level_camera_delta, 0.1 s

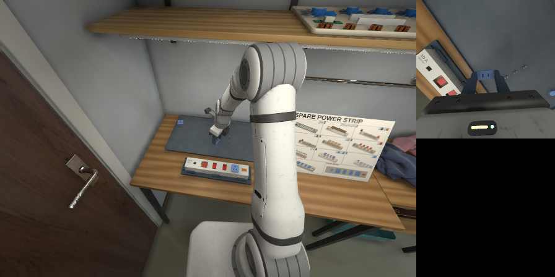R 46 630 564, -11 99 8, 60 0 80, 39. Base. Camera 726, 0 74 67, 100 0 0

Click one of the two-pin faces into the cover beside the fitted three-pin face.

R512500451500481500490
